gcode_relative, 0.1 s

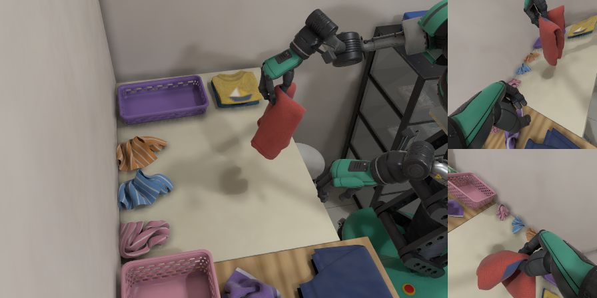R 606 -92 1066, 2 1 -100, 100 4 2, 3, tips 15 36 126, 22 53 126, 4 55 126, -12 45 121, -28 49 110. L 540 206 1007, 12 -9 -99, -81 57 -15, 20, tips 15 -30 125, 21 -64 125, 4 -65 125, -13 -65 122, -28 -67 109. Base. Camera 917 792 1772, -14 -71 -69, -98 19 0

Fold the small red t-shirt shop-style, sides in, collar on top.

T1 G91 G1 X0.0 Y0.0 Z0.0 A0.0 B0.0 C0.0 S0.0
T2 G91 G1 X0.2 Y-0.2 Z-0.6
